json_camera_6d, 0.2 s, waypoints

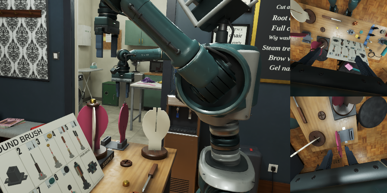R -120 -8 1253, -4 98 19, -96 -9 25, 40. L -136 -152 843, -5 98 19, -26 17 -95, 110. Base. Camera 1333, 5 -98 -18
{"right": {"position": [-0.120, -0.008, 1.253], "rotation": [-0.267, 0.171, -0.948, -0.963, -0.090, 0.255], "gripper": 0.040}, "left": {"position": [-0.136, -0.152, 0.843], "rotation": [0.964, 0.096, -0.248, -0.261, 0.166, -0.951], "gripper": 0.110}, "base": [0.000, 0.000, 0.000]}

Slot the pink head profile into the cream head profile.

{"right": {"position": [-0.120, -0.001, 1.254], "rotation": [-0.264, 0.171, -0.949, -0.964, -0.090, 0.252], "gripper": 0.040}, "left": {"position": [-0.136, -0.152, 0.843], "rotation": [0.964, 0.095, -0.248, -0.261, 0.166, -0.951], "gripper": 0.110}, "base": [0.000, 0.000, 0.000]}
